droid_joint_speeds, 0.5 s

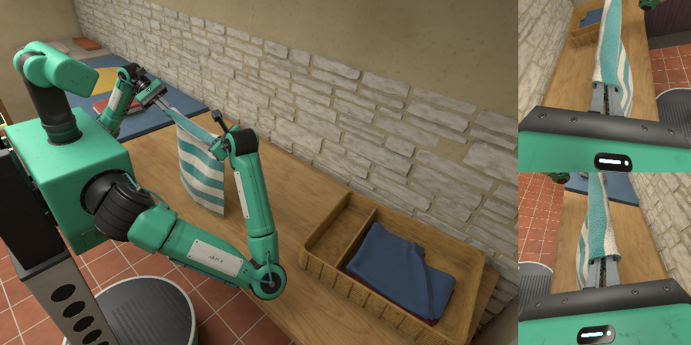R joints 44 42 -10 135 -83 84 -32, 437 -141 366, 24 83 -50, 90 0 43, 6. L joints 44 42 -9 135 -83 84 -32, 435 144 368, 24 -83 -51, -90 1 -43, 4. Torso joints 617. Base. Camera -72 -829 915, 56 55 -62, 72 -70 4

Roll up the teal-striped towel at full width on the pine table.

[-0.17, -0.07, -0.12, -0.27, -0.18, -0.09, -0.40, 0.94, -0.17, -0.07, -0.13, -0.27, -0.18, -0.09, -0.39, 1.00, 0.000, 0.000, 0.000, 0.000]
